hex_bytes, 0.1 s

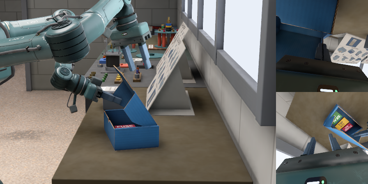R 4 239 1329, 29 95 8, -82 21 53, 45. L -72 399 1539, 89 42 18, -20 -1 98, 2. Base. Camera 1305, 0 23 97, 100 0 0

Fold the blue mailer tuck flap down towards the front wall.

75A85B81C79C8266B1977800800800800800800F67800800800
